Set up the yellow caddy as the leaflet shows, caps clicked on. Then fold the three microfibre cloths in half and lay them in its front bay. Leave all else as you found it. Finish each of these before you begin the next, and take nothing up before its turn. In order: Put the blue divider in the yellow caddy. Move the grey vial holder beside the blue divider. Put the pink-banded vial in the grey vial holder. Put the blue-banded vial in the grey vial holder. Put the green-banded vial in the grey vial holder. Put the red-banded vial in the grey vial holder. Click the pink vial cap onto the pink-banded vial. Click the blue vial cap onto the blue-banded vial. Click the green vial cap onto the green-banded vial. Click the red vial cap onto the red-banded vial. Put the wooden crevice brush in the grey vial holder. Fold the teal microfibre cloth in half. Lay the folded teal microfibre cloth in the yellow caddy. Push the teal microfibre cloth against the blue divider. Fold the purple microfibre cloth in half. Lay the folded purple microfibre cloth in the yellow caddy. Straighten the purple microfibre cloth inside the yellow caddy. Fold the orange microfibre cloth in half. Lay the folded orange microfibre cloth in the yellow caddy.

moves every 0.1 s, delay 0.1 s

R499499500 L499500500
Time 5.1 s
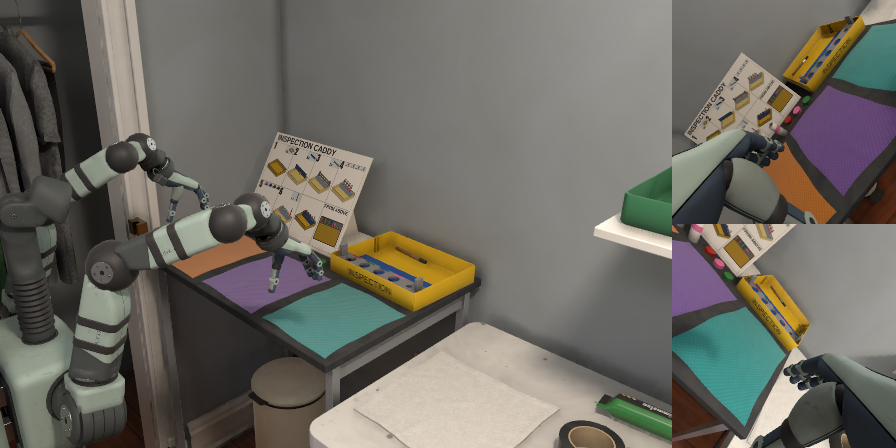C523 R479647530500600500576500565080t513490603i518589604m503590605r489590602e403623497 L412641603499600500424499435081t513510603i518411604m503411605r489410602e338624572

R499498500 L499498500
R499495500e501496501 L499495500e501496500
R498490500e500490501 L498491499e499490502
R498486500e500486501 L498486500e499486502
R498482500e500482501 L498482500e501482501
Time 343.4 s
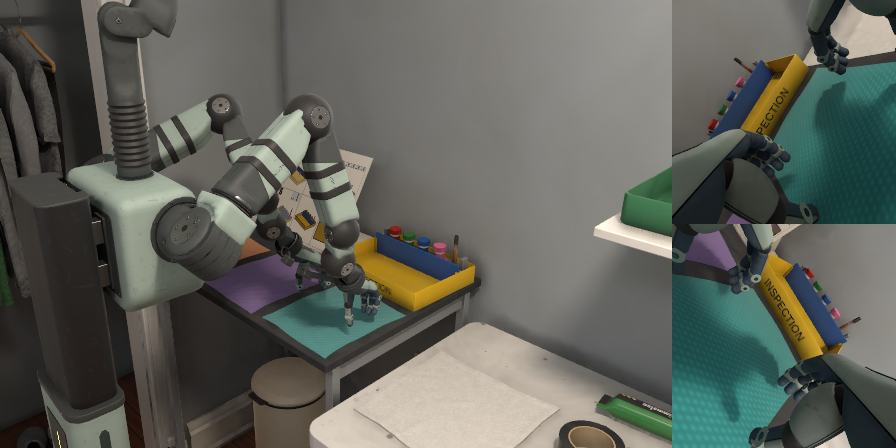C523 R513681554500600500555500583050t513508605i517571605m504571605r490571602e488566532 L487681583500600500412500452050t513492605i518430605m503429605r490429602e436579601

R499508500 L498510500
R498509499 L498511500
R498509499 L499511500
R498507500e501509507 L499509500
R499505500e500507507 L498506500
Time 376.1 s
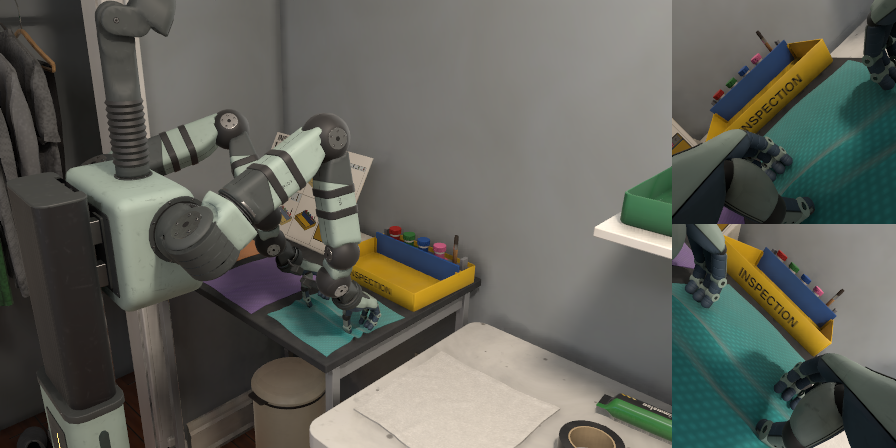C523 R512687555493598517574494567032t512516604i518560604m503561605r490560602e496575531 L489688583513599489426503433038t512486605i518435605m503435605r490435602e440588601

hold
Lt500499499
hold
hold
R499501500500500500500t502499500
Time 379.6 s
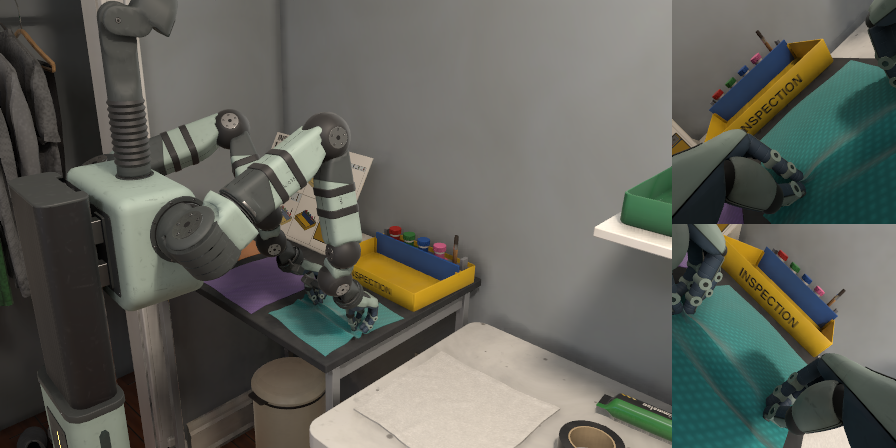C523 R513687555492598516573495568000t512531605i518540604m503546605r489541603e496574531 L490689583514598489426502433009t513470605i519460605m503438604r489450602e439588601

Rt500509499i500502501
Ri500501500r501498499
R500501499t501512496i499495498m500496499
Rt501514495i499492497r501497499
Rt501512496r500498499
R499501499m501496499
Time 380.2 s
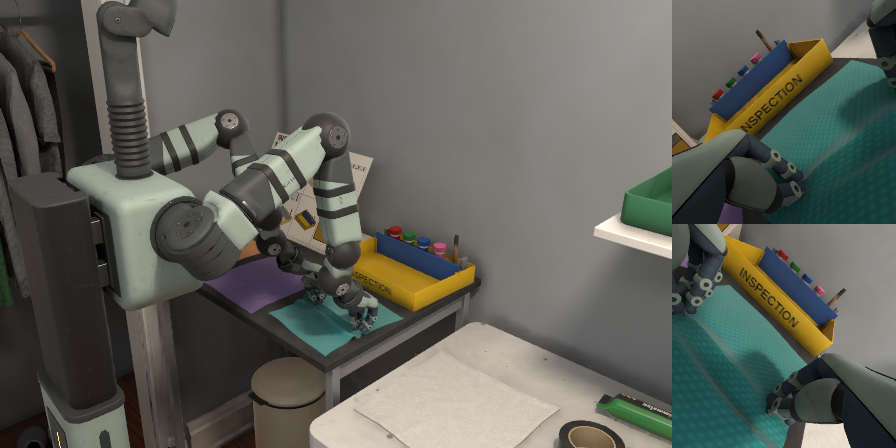C523 R513687555492598516573495568000t512537605i518543606m503545605r490540602e496574531 L490689583513598488426502433008t513470605i519460605m503438604r489450602e439588601

R499502499
hold
hold
R499501500
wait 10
Lt501487496i498508497
Lt502478491i497512494m500503500r500502499
Lt503471486i496516491m501506499r501503499
L499502500i496517491
Lt504472486
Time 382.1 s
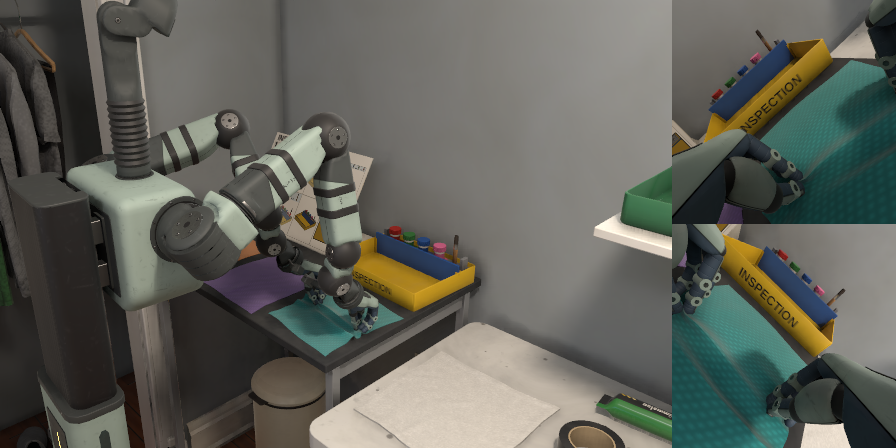C523 R513687555492598516573495568000t511537605i518542605m504544605r490539601e496574531 L490689583513598488426502433006t512468604i518459605m503441604r489452601e439588601

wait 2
Li497520490m500501500
Lt506477488
hold
R498500499 L498500500t506476488
R498499499 L497498501m500501500
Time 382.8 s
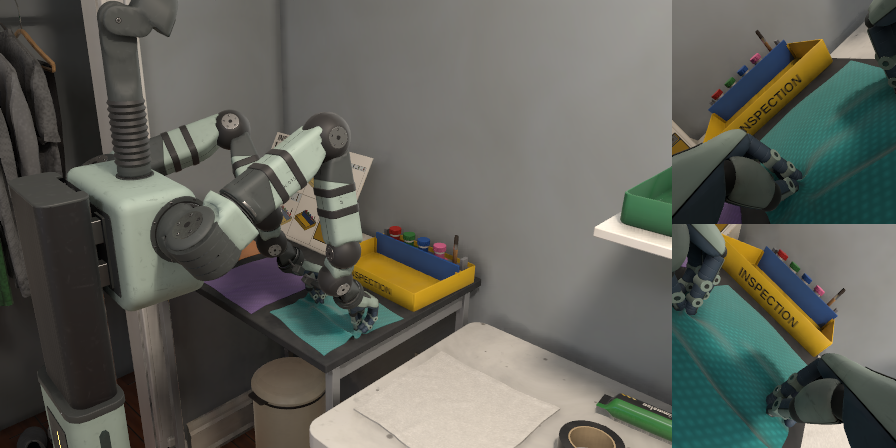C523 R513687555492598516573495568000t511537605i518542605m504544605r490539601e496574531 L490689583514598488426502433000t510463603i518458605m504445603r490453601e440588601

R499497500 L497496501t507479489
R499496500 L498494501
R499495500t502511496 L499493500t507488493i498511493m500503499
R499494500 L499493500
R499494500 L499493500t506490495
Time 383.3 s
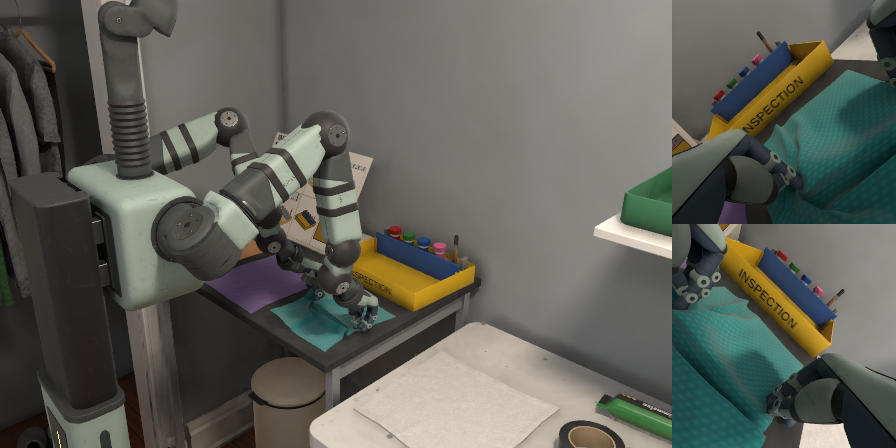C523 R513686555492598516573495568000t511537605i518542606m504543605r490539601e495573530 L490687583513598489426502433000t509451598i517468602m504444604r490453601e439586601

R499496500 L499494500t503513507i501494503m499500501r499500501
Rt502505498i499496499m500499500r500502500 Lt503511507m499502501r499502501
Lt504508505
Rt502503499i499497499r500502501 Lt504502503m500504501r500504500
Rt501503499i500498500m499500500r500502501 Lm500504501r500505500
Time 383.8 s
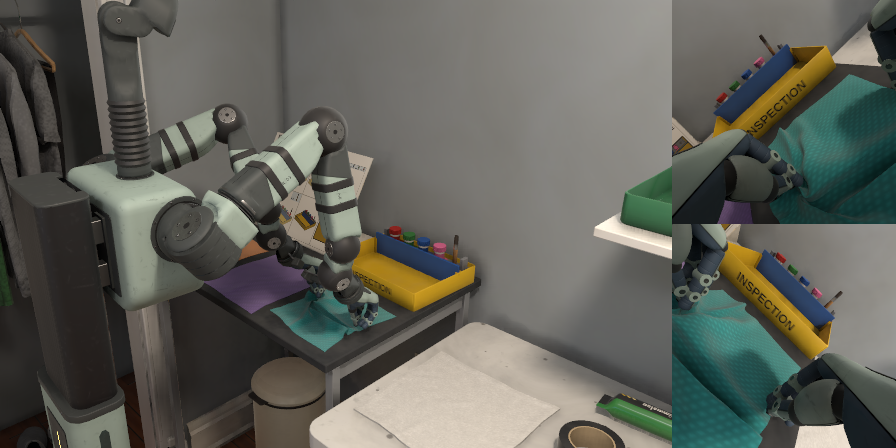C523 R513685555492598516573495568000t511536605i518542605m504543605r490540601e494571530 L490685583513598489426502433000t508458603i518464603m503446605r489454602e438585601

Lm500504500
Lm500506500r500505500
Rt501504498 Lm500506499
Lm500506499
Lm500507499
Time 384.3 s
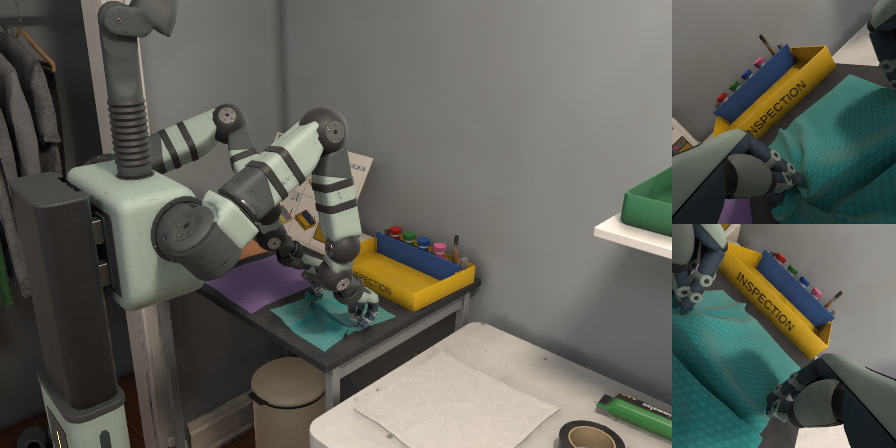C523 R513685555492598516573495568000t511536605i518543606m503543605r490542602e494571530 L490685583513598489426502433000t509458604i518462604m503450606r489461602e438585601

Rt501505498i500497499m501499499r500499500 Lm501507499
Lm501508499
Li500497501m501509498
Rm500499500 Lt504499500i500499500m500508498
Lt505487496i499506498m501507496
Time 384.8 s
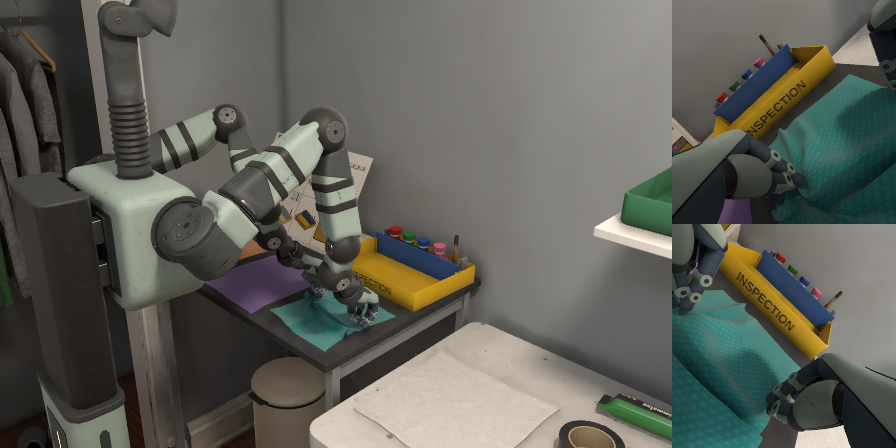C523 R513685555492598516573495568000t512536604i518543606m504543605r490541602e494571530 L490685583513598489426502433000t509460604i518463604m503454608r489462602e438585601

Lt506477490i498511495m501509494
Lt508471485i498514493m501511493
Lm501512493
hold
hold
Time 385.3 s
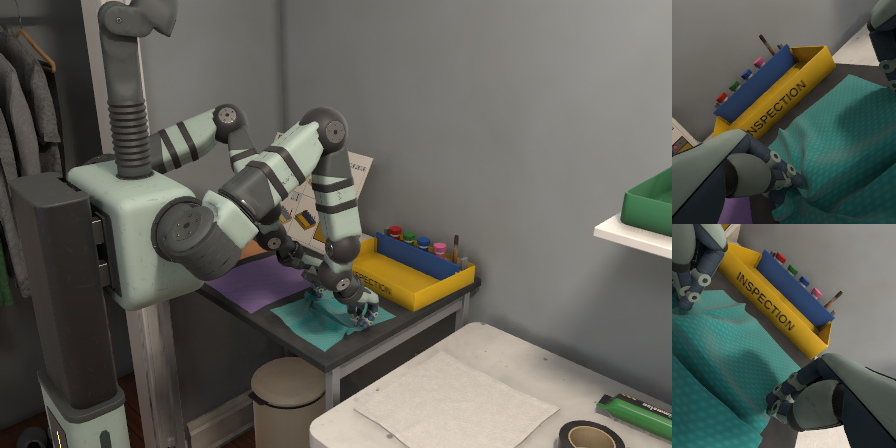C523 R513685555492598516573495568000t511536604i518543606m503543605r490541602e494571530 L490685583513598489426502433000t509455603i517464603m501455607r489462602e438585601

hold
hold
hold
Lt507476487
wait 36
R499498500t501503499i500499499m500501500r500501500 L499498500t507477487i498512493m502511494
R499497500t501502500r500502500 L499497500t506486494i499507497m502509496r500499500
R498496499t501496500i500504500m500504500r500506500 L498495500t504503500i500496501m501504498r500495500
R498494499t501497500i500503500m500502500r500504500 L498494500t503508501i500494502r500496500
R499493500t501494500i500506500m500504500r500506500 L498493501t503510502i501492502m501501499r500494500
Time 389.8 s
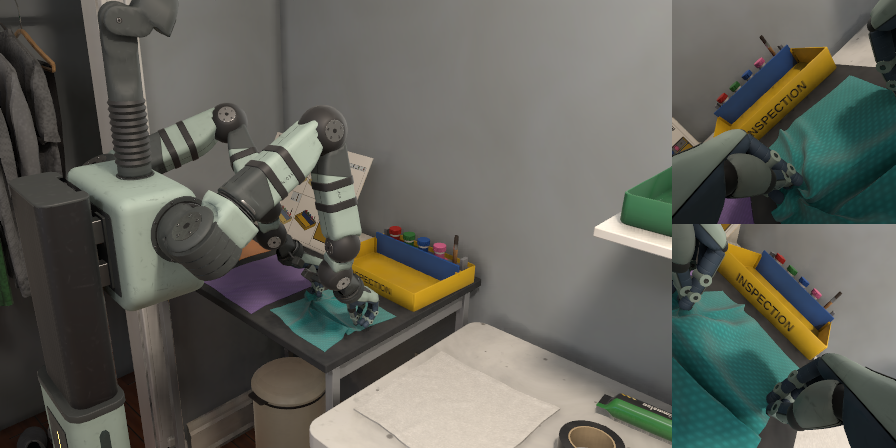C523 R513684555492598516573495568000t512535604i519544605m503544605r490543602e494570530 L490684583513598489426502433000t509456603i517463604m502454607r489461602e438584601

R499493500t500498500i499502500m500501500r500502500 L498492501t503507502i500494502m501502498r500498500
R499493500t500496500i499504500m500504500r500504500 L498492500t503510502i500490502m501499499r500495500
R499493500t500498500i499502500m500502500r500502500 L498492500t503508502i501493503m500501499r500499500
R498493499499499500500t500495500i500505500m500505500r500505500 L496493501501501501500t503511502i501489503m500498499r500496500
R496494497498499499500t500498500i500502500m500502500r500502500 L494495501502502502500t502509502i502491503m500500499r500499500
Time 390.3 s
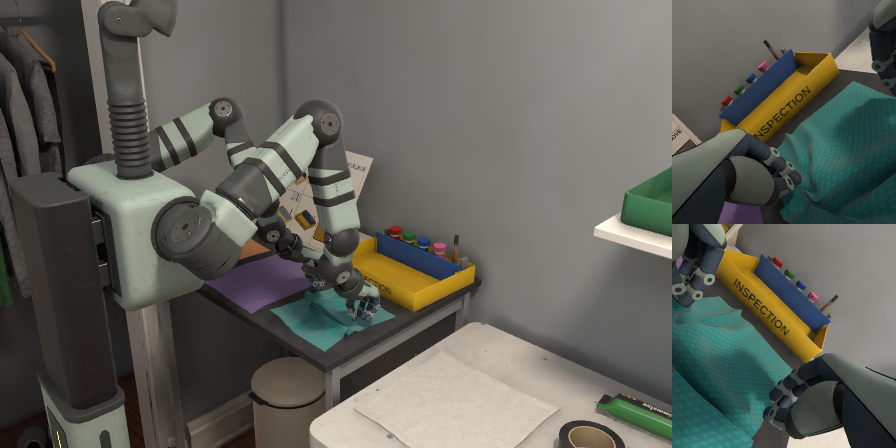C523 R513680555492598516573495568006t512530604i518549605m503549605r490550602e492567529 L489680584513598489426502433000t509459602i517462603m503453606r489454602e436581602

R495495496497498498500t500496500i500504500m500504500r500504500 L493496500502502502500t502512502i502488502m500497499r500495500
R496495496497498498500t500498500i500501500m500502500r500501500 L492495500502502502500t501504501i501497501m500499500r500499500
R496495496498498499500t500495500i500504500m500505500r500505500 L493496500502502502500t501505500i500496500m500496500r500496500
R496496497498498499500t500498500i500501500m500502500r500502500 L494497500502502501500t501502500i499498500m500498500r500498500
R497497497498499499500t500496500i500505500m500504500r500504500 L496497500t501505500i499495499m500495500r500495500
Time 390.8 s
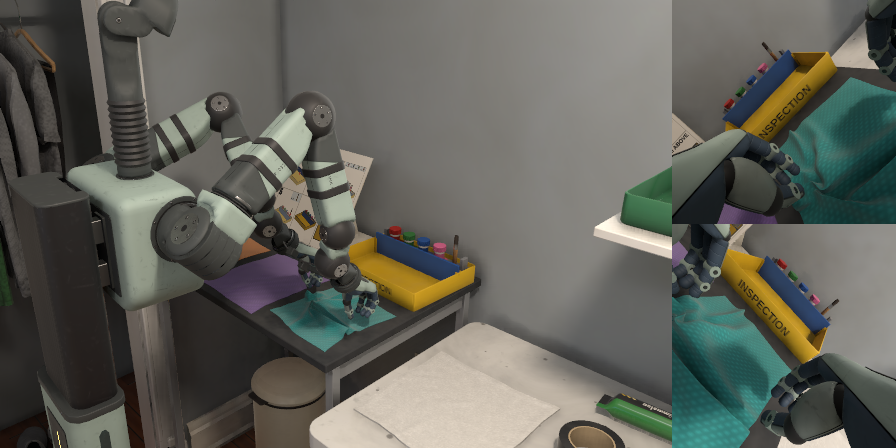C523 R511678553493599511571497570015t512525604i518553605m503554605r490554602e489564529 L486678584509599492424502436007t511470604i519451606m503451605r489451602e435578601

Rt500493500i500507500m500506500r500506500 L497497500501500501500t501507500i499493499m500493500r500493500
Rt500490500i500510500m500509500r500509500 Lt501510500i499490499m500490500r500490500
Rt501489500i500511500m500511500r500511500 Lt500511500i500489500m500489500r500489500
Rt501490500i500510500m500510500r500510500 Lt500512500i500489500m500489500r500489500
L498500500t500511500i500490500m501490500r500490500
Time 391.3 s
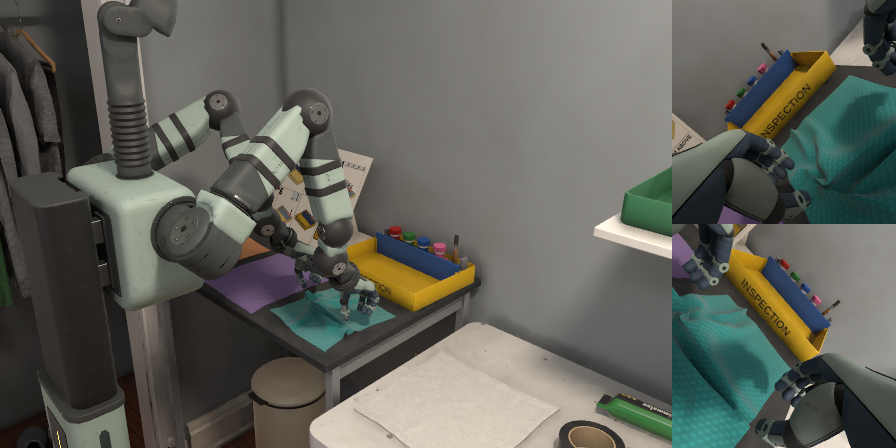C523 R511677552494599509570497571036t512515604i518564605m503564605r490564602e487563529 L485677584508599493423502436029t513481604i518440605m503440605r489439602e435577600

Rt500496500 Li500493500
hold
hold
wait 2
R498500500 L499500501m500499500r500499500
R496501500 L500501502t500501500i500499500
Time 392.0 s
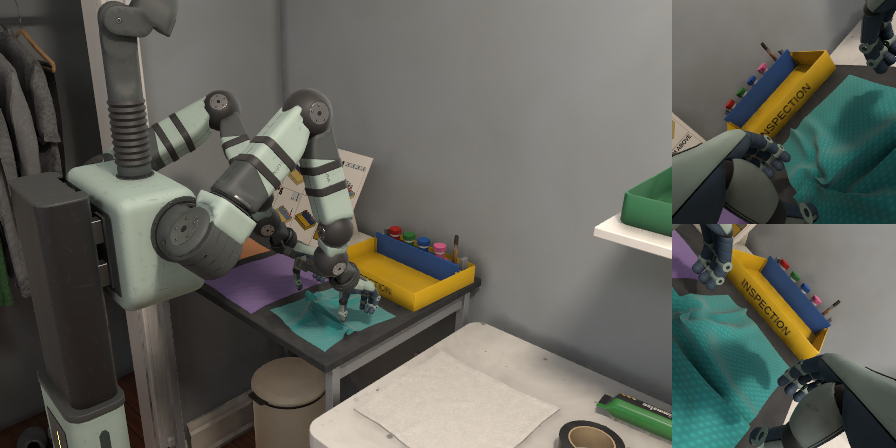C523 R511677552494599509570497571049t513508604i518571605m503570605r489571602e487563529 L485677584508599493423502436050t513492604i518430605m504430605r489430602e435577601

R495502501 L500503503499501499500m500498500r500498500
R494503502501499500500 L500504505m500499500
R493503503 L501505506499500499500t500502500i500498500m500498500r500498500
R492504502501500501500 L502506505499500499500t500501500i500499500m500499500r500499500
R492505502501500501500 L501507505499500499500t500502500i500498500m500498500r500498500
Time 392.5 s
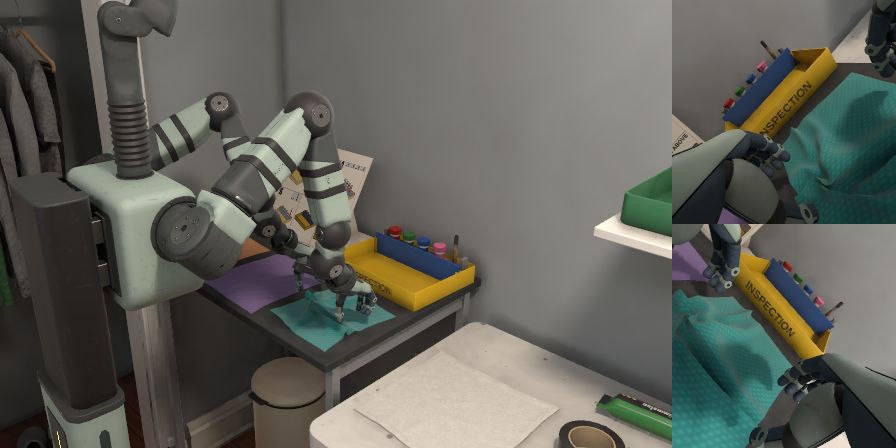C523 R509679553494599510570497571049t513508604i518571605m503570605r489571602e488564530 L486679586509599492423502437052t513493604i518429605m504428605r489428602e434578603

R493505502 L501507506499500499500i500499500m500499500r500499500
R495506502501500500500 L500507504499500499500t500502500i500498500m500499500r500499500
R497507501 L499508502
R498508500 L500508501
R499508499 L500508499
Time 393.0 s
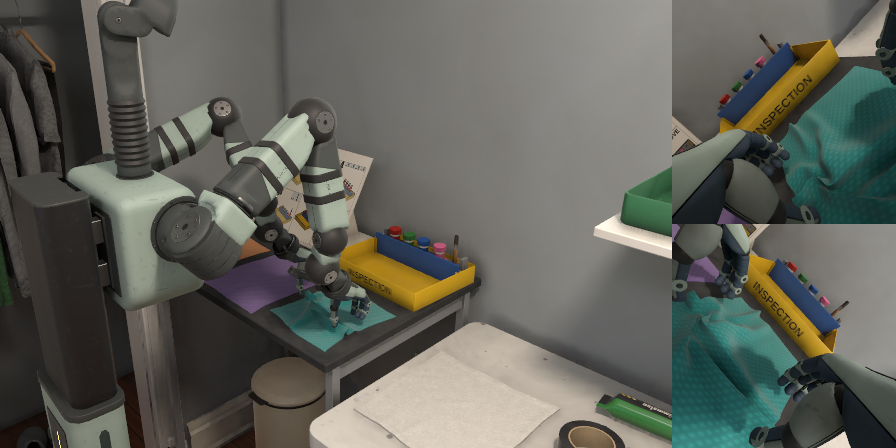C523 R506682554493599512570497571049t513508604i518571605m503570605r489571602e490568532 L487684589510599490423502437056t513495604i518426605m504427605r489426602e435582606

R499508499 L499508499
R499506499 L498507500
R499504500 L498505500
R499503500 L499503500
hold
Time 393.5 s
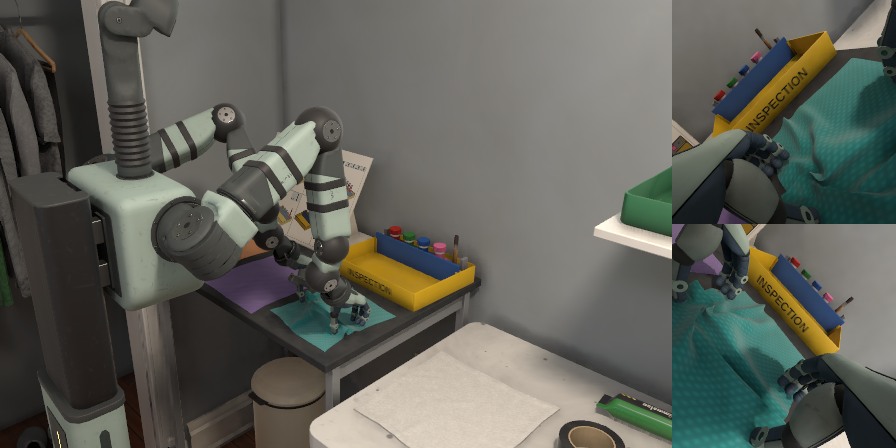C523 R506686554493599512570497571049t513508604i518571605m503570605r489571602e492572533 L487688588510599490423502437057t513495604i518426605m504426605r489426602e436585606

hold
hold
R499500500 L499500499
R499501500 L499502499
R499502500 L499503500
R499503500 L499503500
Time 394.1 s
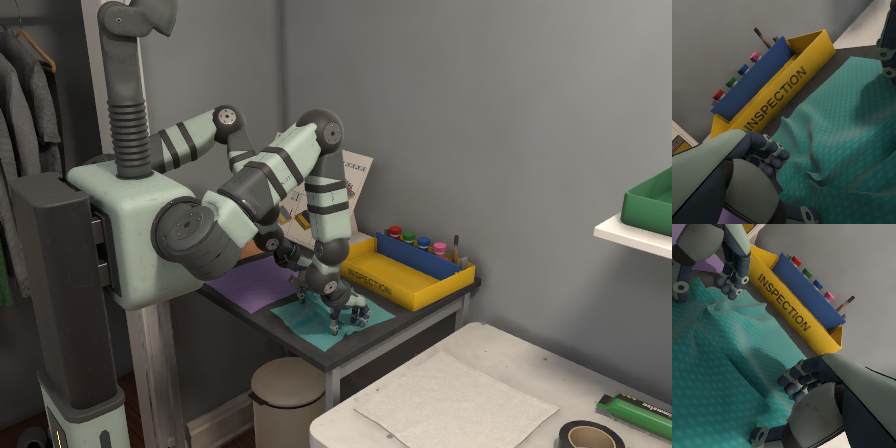C523 R506687554493599512570497571049t513508604i518571605m503570605r489571602e493573533 L487689588510599490423502437057t513496604i518426605m504427605r489426602e437586605

R499503500 L499504499m500499500
hold
Rt500498500i500502500m500502500r500502500 Lt500501501i500498500m499496501r500498500
R500503499 L498503500t500502501
R500503498t500496500i500502500m500504500r500503500 Lm499495501r500497500
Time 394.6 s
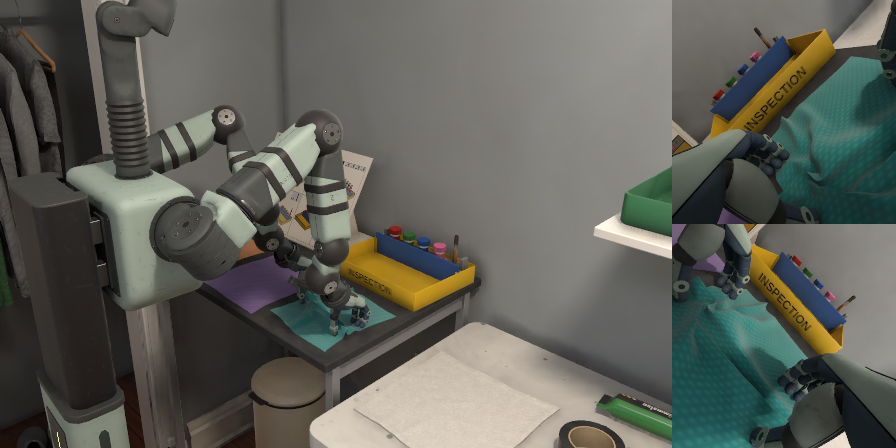C523 R506688554493599512570497571050t513508604i518571605m503571605r489572602e493573534 L487689588510599490423502437057t512496604i518425605m503427605r489425602e437586605

R501503498t500495500i500502500m500505500 Lt500504500i500498500m500494501r500497500
R501503497r500502500 Lt500506499i500498500m500493500
Rt498492500i500503500m500506501r500503500 Lt500508499i500497500m500491500r500497500
R500503497t497493500i500502500m500503501r500502500 Lm499491500
R500503496t496489500i500504500m500506501r500504500 Lt499510499i500497500m499490500r500497500
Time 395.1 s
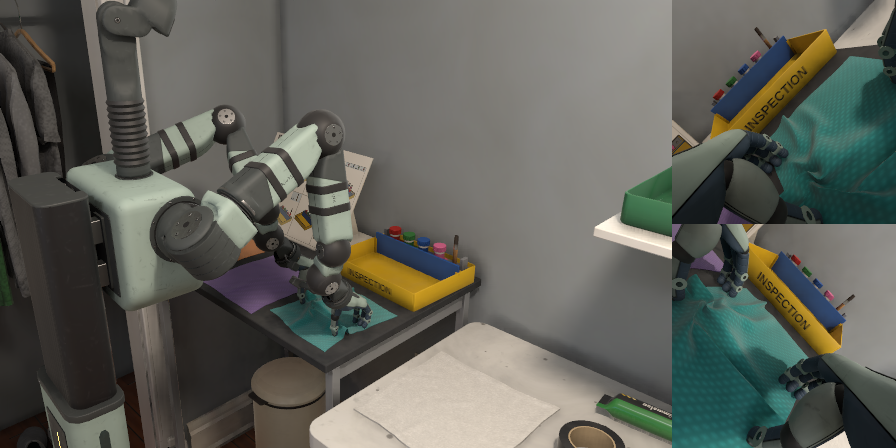C523 R507688554492599512570497571055t515507604i518575605m503575605r489575602e493573533 L487689589510599490423502437063t513497605i518422605m503422605r489421602e437586606

R501503496t496491500i500501500m500504501r500501500 Lm500493500
R501503496t494486499i500504500m500507500r500504500 L497503499t499513498i500497500m500492500r501497500
R500503495t493487498i500501500m500504499r500501500 Lm500494500
R500504495t493484497i500504500m500507499r500504500 L498504499t499511497i500496500m500492499r500497500
R501503496t493486497i500503500m500506500r500503500 Lr500497500
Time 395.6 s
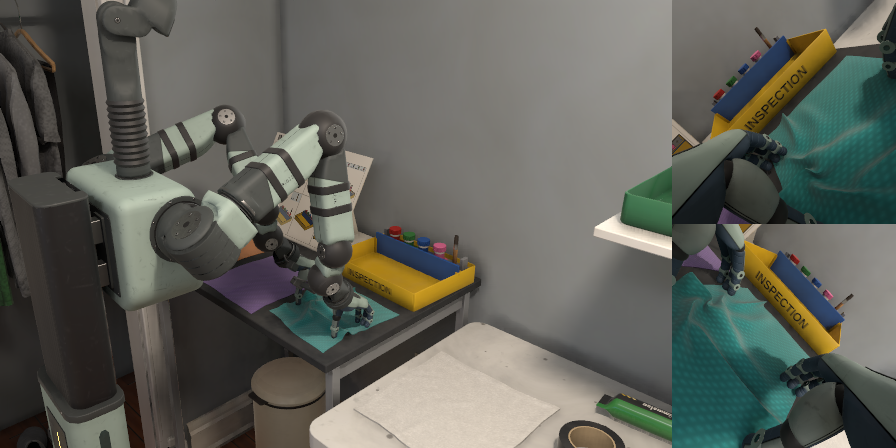C523 R507687553493599512570497571066t515501605i518578605m504581605r489579602e494573532 L487689589511599491423502437079t513508603i518418605m504416605r490417602e437586606

R501503496t493485496i500505500m500504500r500505500 L499503500t499505498i500497500m499491500r500496500
R501503497m499501500 Lt499502499
R501503497t497492496i500504500m499503500r500505500 L500503501t500498501i500498500m499490500r500497500
R502503497i500504499m498504500r500504500 Lt501495502m499492500r500499500
R503503497t500497498m498504500r500504500 Lt501498501i500497499m499489499r500497500
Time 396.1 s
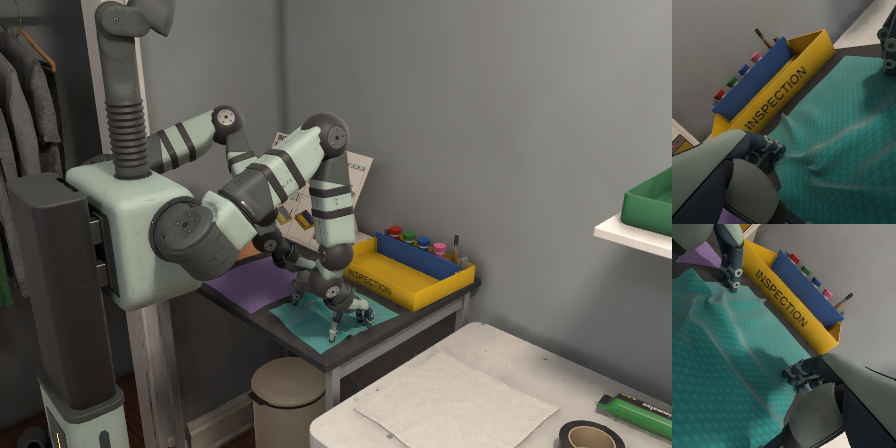C523 R507688552493599512570496571080t508485601i518585605m505586605r489586603e496574531 L486689588511599491423503437081t512513602i518413605m503413605r490412602e437586605

R503503498t503504502m497504500 Lm499488499
Rt504507504
R502504499i500501500m496504500 Lm499490498
Rt503506503m495504501 Lt500499501
Rt503507503 Lm500496499
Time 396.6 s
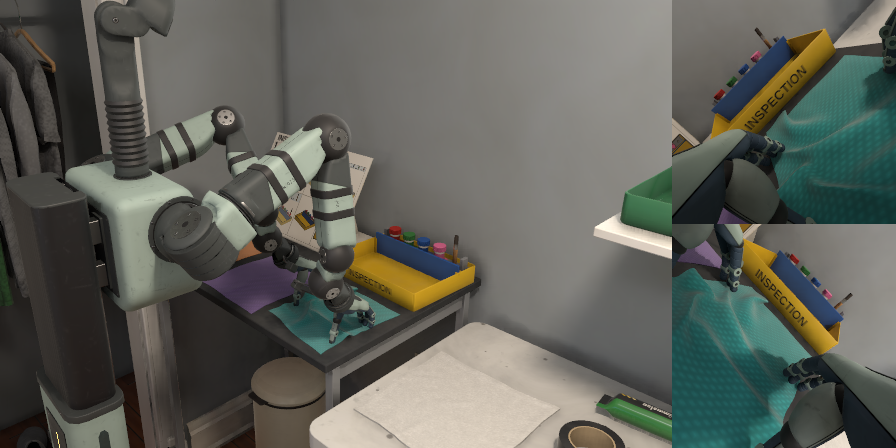C523 R508688552493599513570496572080t510486602i518588604m505587605r489589603e497575530 L486689589511599491423503437081t513512603i518412605m503404605r490410602e437587605

Rt504508503m495505501 Lm500501500
Rt504508503m495505500 L499502500t500497501m500503501
R502503499m494506500 L499500500m500505501
R502501499t504507502 L499498500m500506501
R502498499t504507502m495505499r500501500 L500493500m500506501
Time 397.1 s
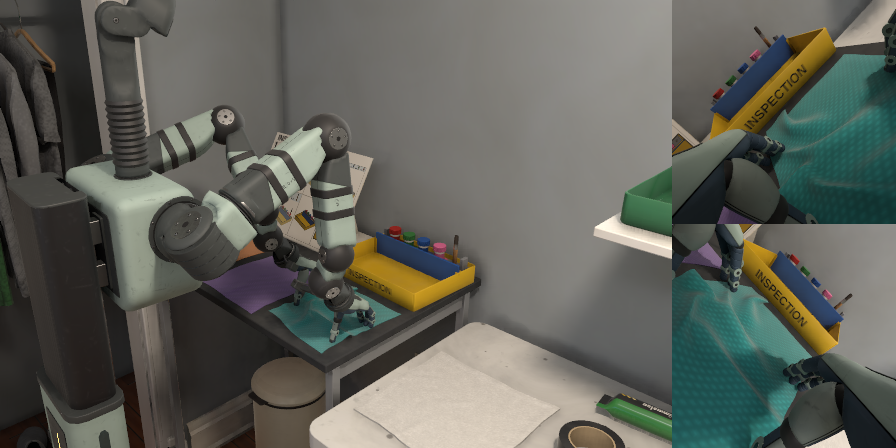C523 R508688552493599512569496572080t512489603i518588604m503589606r489589603e497574530 L486689589510599490423502437081t514511603i518412605m503404604r490410602e436586606

R501494499m497504499 L499487499t499497500m500505500
R499489499t501503501i500501500m500502500 L496486498500500499500t499500500m500503500
R496487499t498497499m502498500 L492488495501500497500
R493490499501500499500t498495499m504497500 L488492492503500496500t500502500
R491494499503500497500t498495499m503497500 L484498489504500496500
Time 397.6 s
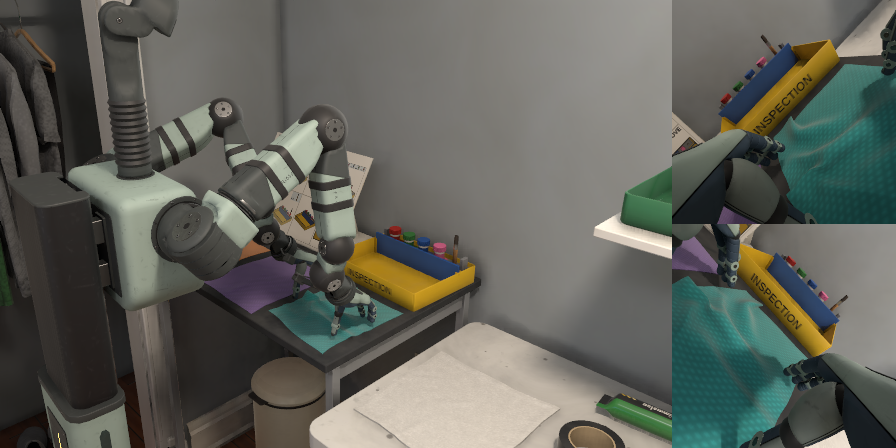C523 R508684551493599512570496571080t515493604i518589604m501592605r489590603e494570529 L485683588513599491423504437081t513510603i518412605m503410605r490410602e435582605

R489498499504500496500 L484501488504500495500
R488500498504500496500 L485502488504500495500
R489501498504501497500 L488501491503500497500
R491501499503501497500 L490501494502500498500e506508493
R494501499 L493500496501500498500e504509499
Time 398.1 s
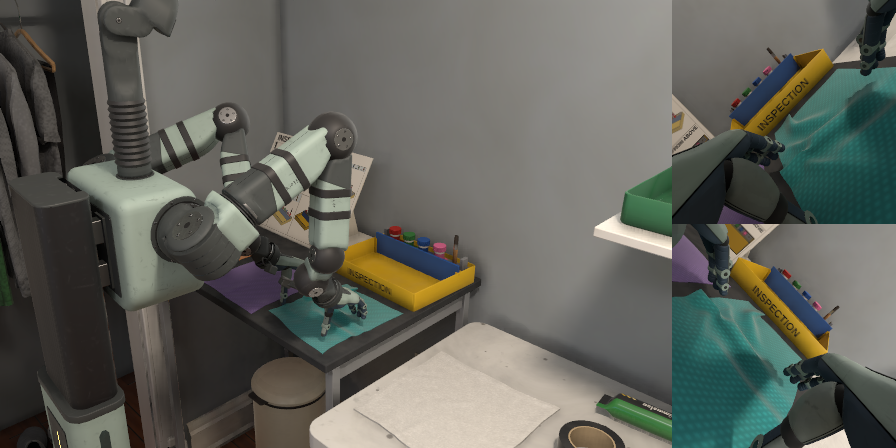C523 R503683551499598519570487570080t513489603i518589604m503590605r489590603e498573526 L478683582520598498423514437081t513510603i518412605m503411605r490410602e440583596

hold
hold
L499500500
hold
hold
R499502500 L498503500e500506505
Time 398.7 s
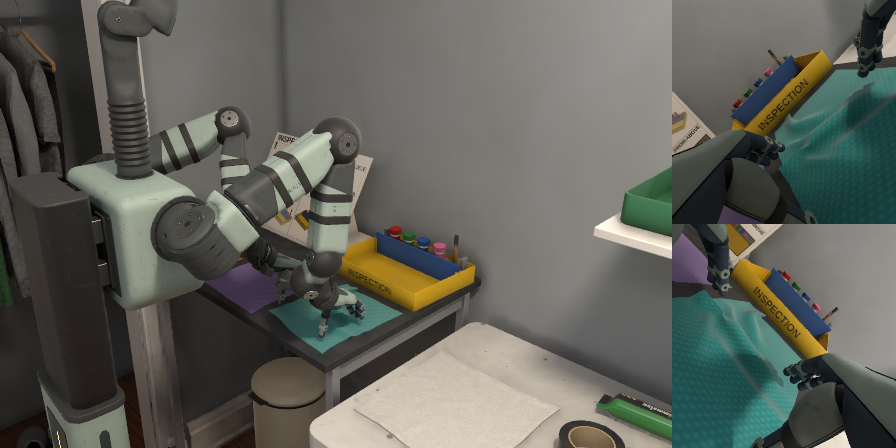C523 R502683551501598520570486570080t513490603i518589604m503590605r489590603e500575525 L477684582521598498423515438081t513510603i518412605m503411605r490410602e441585595

R499505500 L498506500e501511506
R499506500 L499507500e501513508
R499505500 L499507500e501512508
R498503499 Le501509505
hold
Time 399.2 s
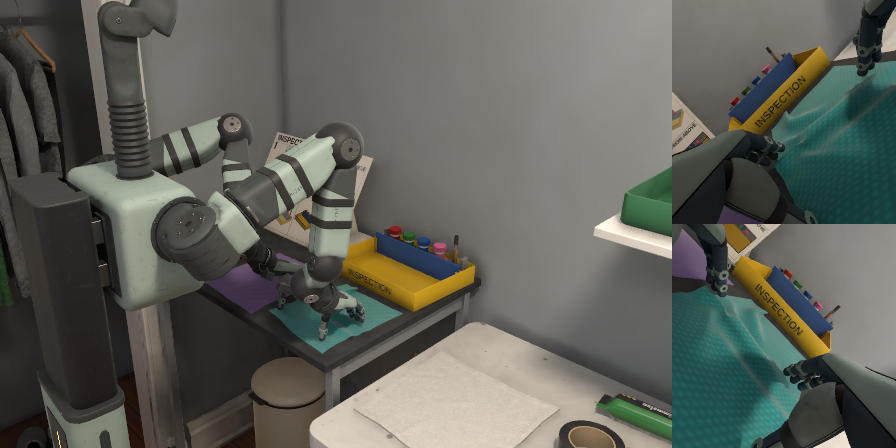C523 R502686551500598520570486570080t513489603i518589604m503590605r489590603e502577525 L477687582521598498423515437081t513510603i518412605m503411605r490410602e442590598

hold
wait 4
L498501500
Lt499501500
hold
L499500500
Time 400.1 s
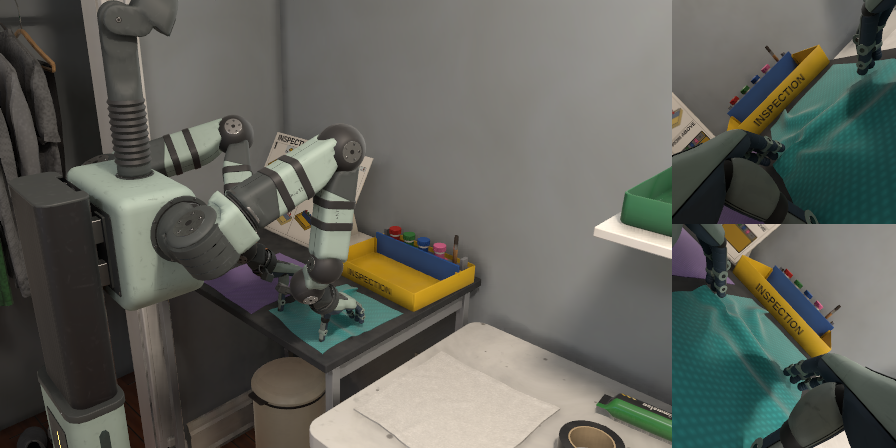C523 R502686551501598520570486570080t513489603i518589604m503590605r489590603e502578525 L477687582521598498423515437081t513510603i518412605m503411605r490410602e442590598

hold
R499500500
hold
R498501500 L498501500
hold
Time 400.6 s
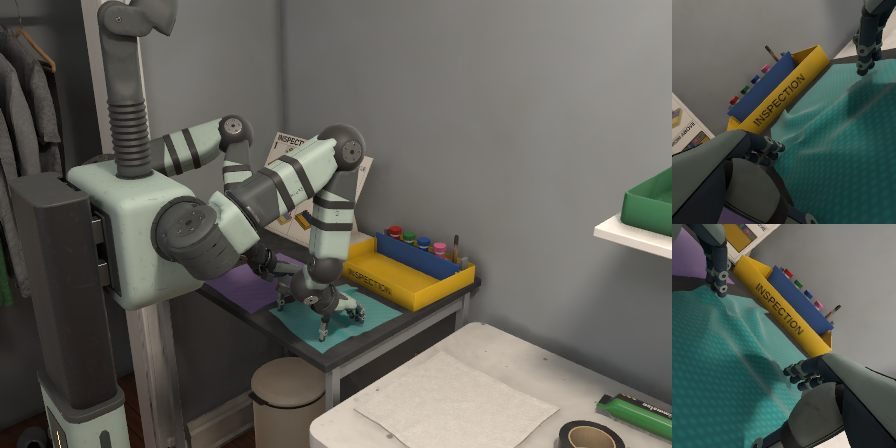C523 R502686551501598520570486570080t513489603i518589604m503590605r489590603e502578525 L477687582521598498423515437081t513511603i518412605m503411605r490410602e442590598

R498501499 L497501499t498500500
L495501497
R497501498 L493501496t498500500
L493502495
R496500498 L493502495t498504499
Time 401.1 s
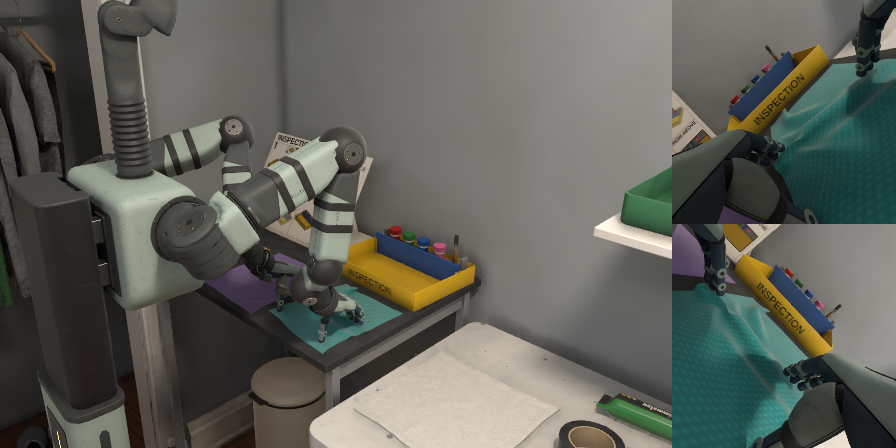C523 R502686551500598520570486570080t513491604i518589604m503590605r489590603e503579525 L476687581521598498424515437081t513507604i518412605m503411605r490410602e442590597

R496501498t499498499 L492502495t498505498
R497501498 L492502495t499507498
R497501498t500496499 L492502495t499509497
R496500498t500495499 L492502494t499509497
R496501497t500494498 L492502494t499511496
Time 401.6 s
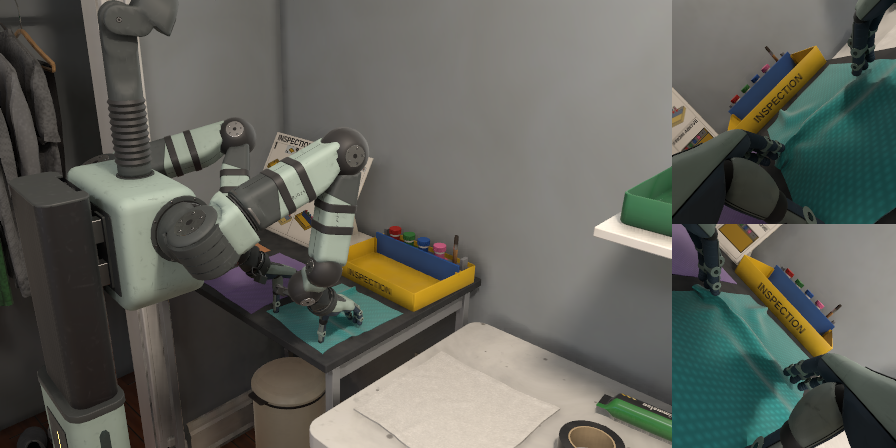C523 R501686550500598520570486570080t513493604i518589604m503590605r489590603e504579524 L473687579521598498424515437081t512506605i518412605m503411605r490410602e443591594

R497501498t500495498 L492502495
R497500498t500496498 L493502495t499509497
hold
hold
hold
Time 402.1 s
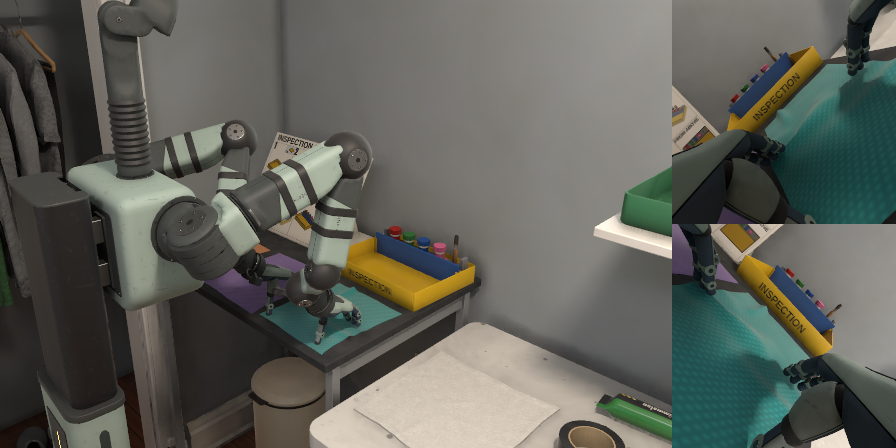C523 R500687549500598520570486570080t513488602i518589604m503590605r489590603e505581523 L471687577521598498423515437081t512513602i518412605m503411605r490410602e444592591

Rt500499500 L497501499t500504498
Lt500503499
Rt500500501 Lt500502499
Lt500501500
Rt500501500
R499498500 L498499499t501500500
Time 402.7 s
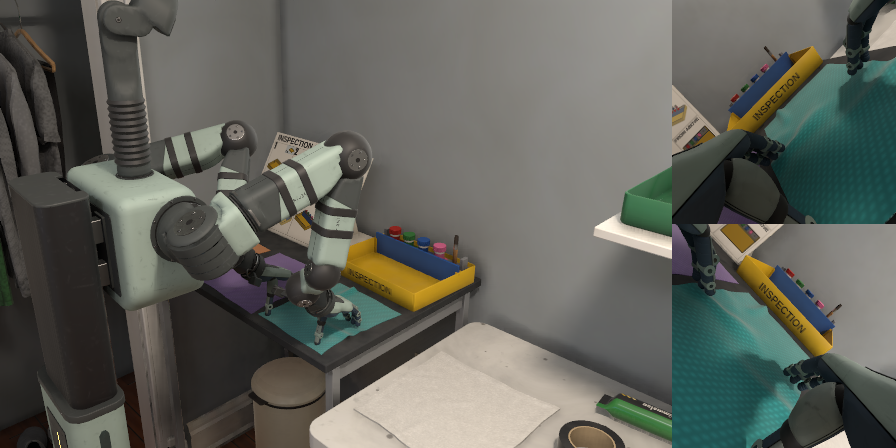C523 R500687549500598520570486570080t513487602i518589604m503590605r489590603e505581523 L471688577521598498423515437081t512514602i518412605m503411605r490410602e445592591

R499495500t500502501 L498496500
R499492500t500502501 L500492500t501499500
R501490501t500503501i500499500m500498500r500499500 L502489501t500496501i499501500m500502500r500502500
R504491503500500501500 L505491504499499501500
R507492505498500501500t500503501i500499500 L509493508498498503500t500495502i500502501m500503501r500504500
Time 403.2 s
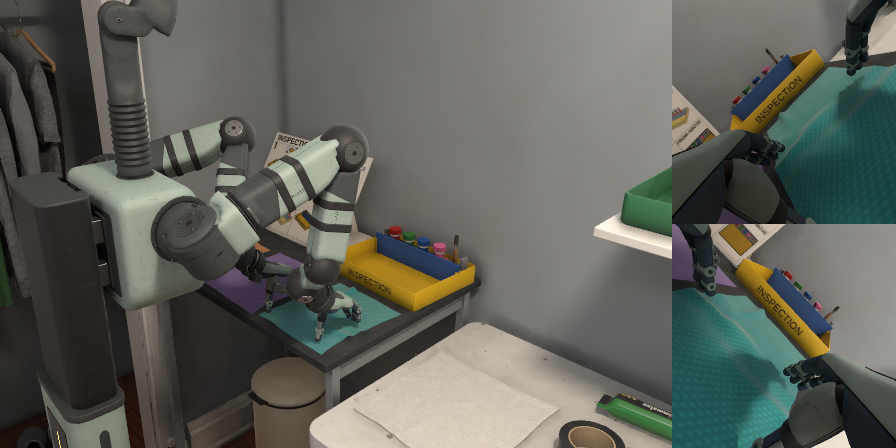C523 R501684549500598520570486570080t513489603i518589604m503590605r489589603e503577523 L471685577521598498423515438081t513512602i518412605m503411605r490410602e444589592

R510493506497501501500t500504501i500497501r500498500 L512494510498499504500
R512493507497501502500i500496501m500498500r500499500 L513494510498499504500t500496501m500502500
R512494506497501502500i500497501m500499500r500496500 L514494509498499503500t500496501m500499500r500502500
R512495505497501502500t500506501i500495501m500498500r500496500 L514494507498499503500t500491502i500502501m500501500r500503500
R511495505498501502500t500501500i500499500r500500499 L512495507498499503500t500499500i499500500r500502500
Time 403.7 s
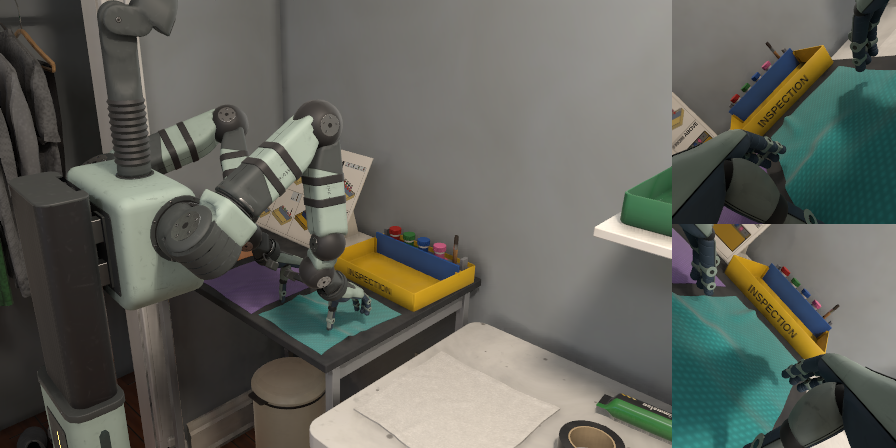C523 R506680553497599515571492570079t513494604i518584605m503587605r489587603e491568531 L478682582514599495424508435079t513506605i518414605m503414605r490415602e438585602

R509495505498501502500t500502500i500498500m500495500r500499500 L510496507498499503500t500499500i500503500m500504500r500502500
R506497504t500504500i500499500m500498500r500498500 L507497506498499502500t500501499m500504500
R504498503499501500500t500513501i500493501m500496500 L504498504499499501500i500502499
Rt500499500i500500499 L502499502t500494501i500501501
Ri500501499 L500499500t500501500i500500499
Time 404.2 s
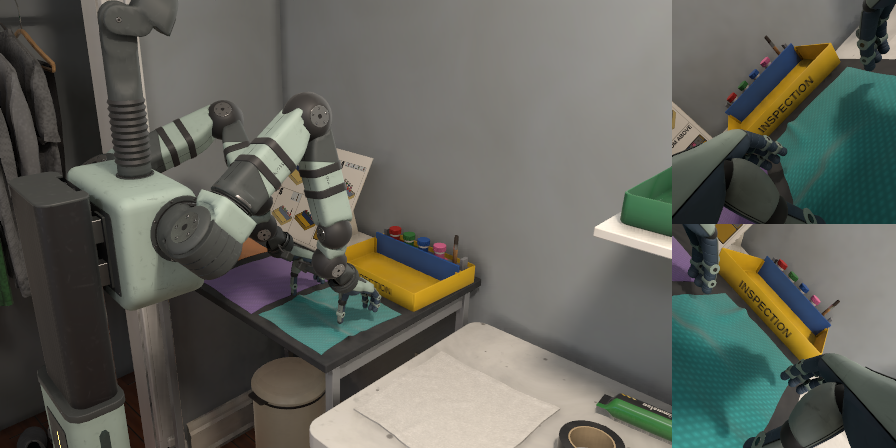C523 R511679555494599512573496569068t513501605i518580606m503584605r489583602e487565532 L483680585510599492425502434072t513503605i518418606m503418606r490417602e435584607

R499499499 Li500501500
hold
R499499500i500501500
hold
hold
R499501500i500499500r500499500 L498501499t500499500r500501500
